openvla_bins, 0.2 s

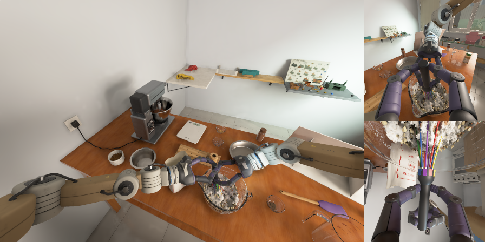R 143 233 562, -86 46 22, 13 61 -78, 14, tips 0 -14 145, 0 17 146. L 121 175 513, 94 -6 33, 30 57 -76, 14, tips 0 15 145, 0 -16 146. Base. Head 1 38. Camera 726, 0 -79 -62

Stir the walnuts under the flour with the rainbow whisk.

126 130 125 128 128 128 0 128 128 128 128 128 127 127 130 125 128 128 128 0 128 128 128 128 128 128 128 128 128 128 128
